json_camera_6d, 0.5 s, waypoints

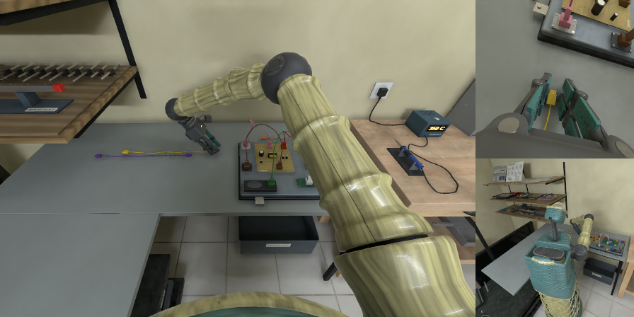R -108 -49 940, 57 62 54, -3 67 -74, 24. Base. Head -12 42. Camera 1487, 0 -74 -67
{"arm": {"position": [-0.108, -0.049, 0.940], "rotation": [0.824, -0.404, -0.398, -0.028, 0.672, -0.740], "gripper": 0.024}, "base": [0.000, 0.000, 0.000], "head": [-0.217, 0.739]}

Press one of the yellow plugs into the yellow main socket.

{"arm": {"position": [-0.108, -0.048, 0.940], "rotation": [0.824, -0.404, -0.398, -0.028, 0.672, -0.740], "gripper": 0.000}, "base": [0.000, 0.000, 0.000], "head": [-0.216, 0.739]}
